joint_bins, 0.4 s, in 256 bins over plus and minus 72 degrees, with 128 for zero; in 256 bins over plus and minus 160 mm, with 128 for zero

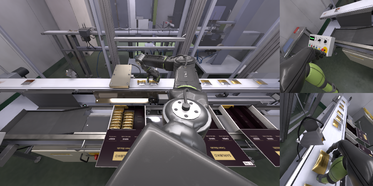R joints 78 79 -90 73 68 -107 140, 322 -649 139, 0 -1 -100, -84 -54 1, 46, tips 15 4 124, 15 87 125, 6 43 69, -10 41 62, -21 40 56. L joints 83 59 -50 120 72 -100 51, 450 253 360, 0 0 -100, -100 0 0, 96, tips 15 12 123, 21 -106 124, 4 -106 125, -13 -107 122, -28 -104 102. Torso joints 388. Base. Head -56 45. Camera 67 -68 625, 40 -59 -71, -83 -56 0

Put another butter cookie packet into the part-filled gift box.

127 133 128 130 127 131 125 83 128 128 128 128 128 128 128 128 128 128 128 128 128 128 128 128 128 128 128 128 128 128 255 128 128 128 128 128 128 128 128 128 128 128 128 128 128 128 128 128 128 128 128 128
